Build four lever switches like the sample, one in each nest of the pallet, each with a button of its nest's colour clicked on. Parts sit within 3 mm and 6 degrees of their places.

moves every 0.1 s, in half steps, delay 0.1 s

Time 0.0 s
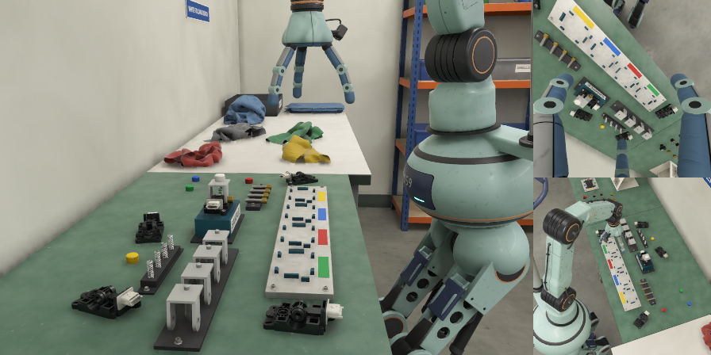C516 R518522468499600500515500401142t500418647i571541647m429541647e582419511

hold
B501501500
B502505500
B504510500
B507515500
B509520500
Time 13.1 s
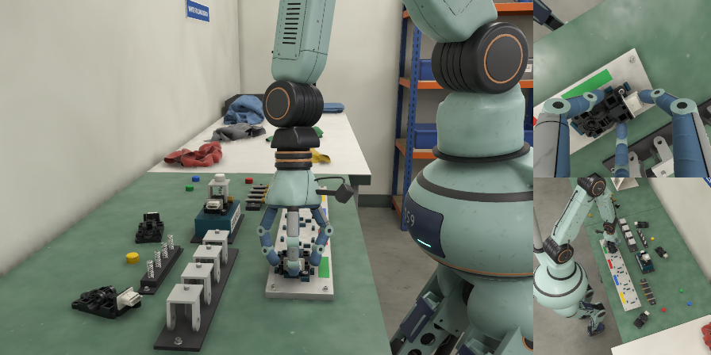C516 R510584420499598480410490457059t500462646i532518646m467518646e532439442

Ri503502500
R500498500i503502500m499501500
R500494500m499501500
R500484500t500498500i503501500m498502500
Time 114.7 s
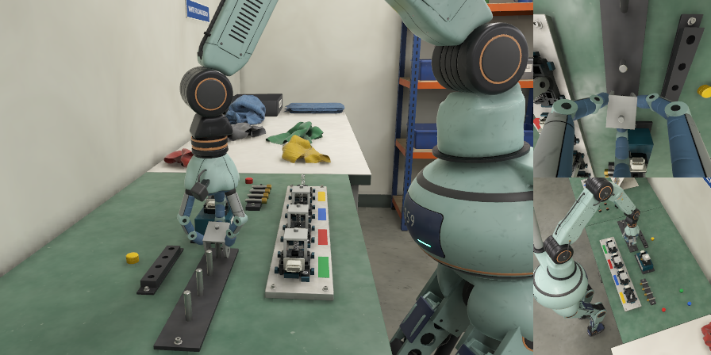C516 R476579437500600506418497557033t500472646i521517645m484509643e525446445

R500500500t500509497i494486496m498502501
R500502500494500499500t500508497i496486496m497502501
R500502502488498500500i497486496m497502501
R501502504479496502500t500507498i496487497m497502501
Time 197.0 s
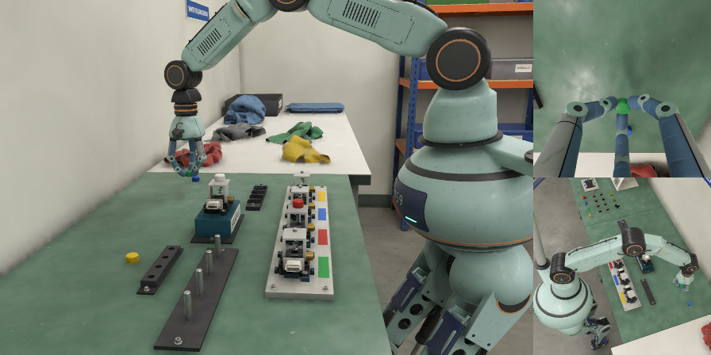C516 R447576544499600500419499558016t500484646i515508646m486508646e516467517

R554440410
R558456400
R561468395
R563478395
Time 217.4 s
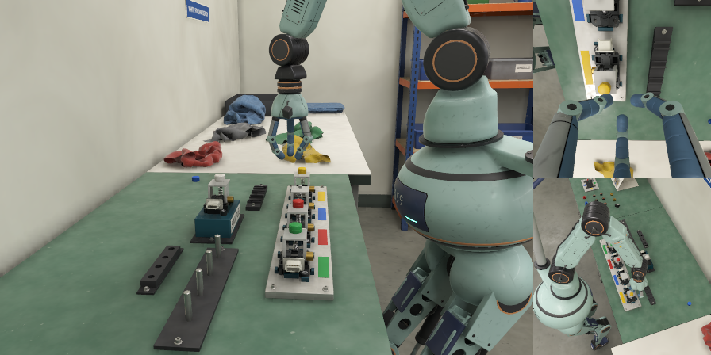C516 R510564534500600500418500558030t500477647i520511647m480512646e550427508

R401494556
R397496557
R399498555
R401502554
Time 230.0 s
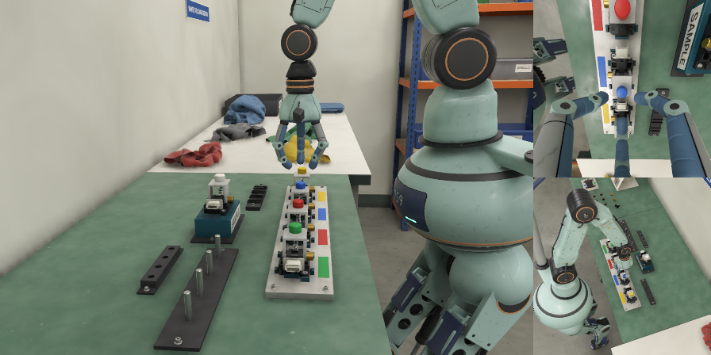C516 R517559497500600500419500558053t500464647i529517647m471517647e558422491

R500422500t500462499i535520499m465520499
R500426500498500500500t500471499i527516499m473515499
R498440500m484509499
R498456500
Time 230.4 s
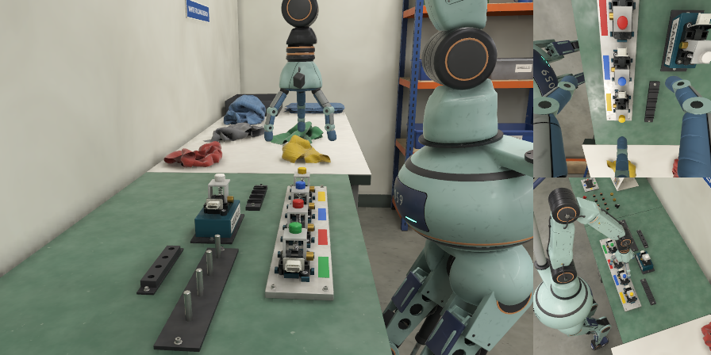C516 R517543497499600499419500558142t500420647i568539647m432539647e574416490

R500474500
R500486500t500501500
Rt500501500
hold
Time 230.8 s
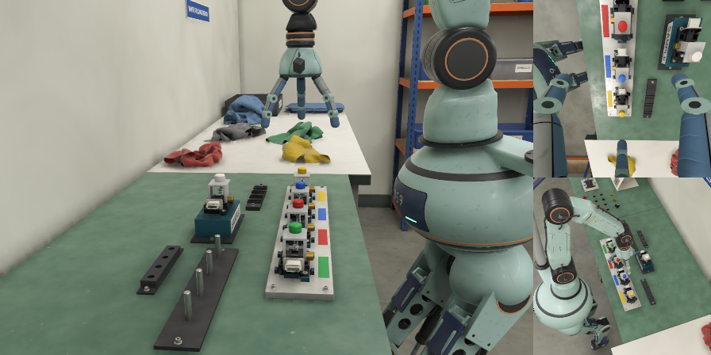C516 R517537497500600499419500558142t500418646i572541647m429541647e580415490

hold
R500500500
hold
hold
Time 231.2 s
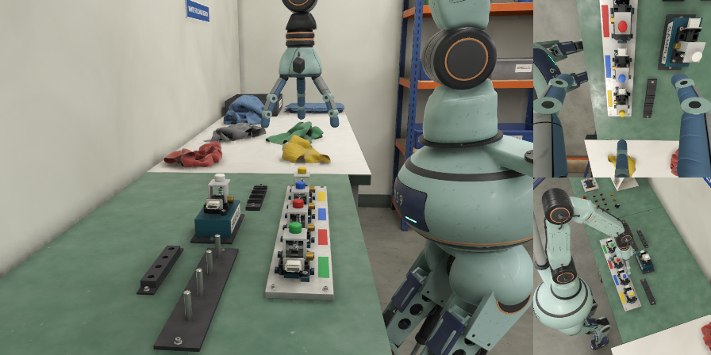C516 R517537497500600499419500558142t500418646i572541647m429541647e580415490

hold
hold
hold
hold
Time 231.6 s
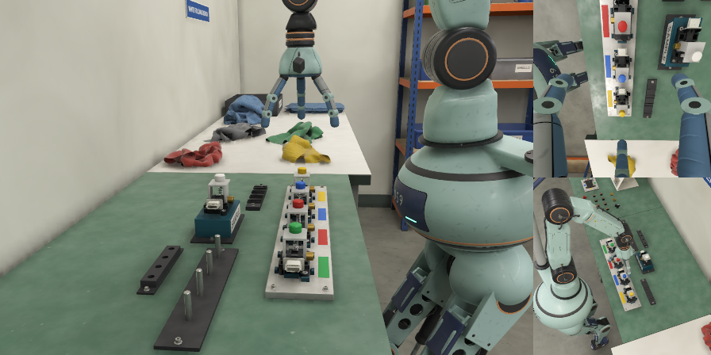C516 R517537497500600499419500558142t500418646i572541647m429541647e580415490

done
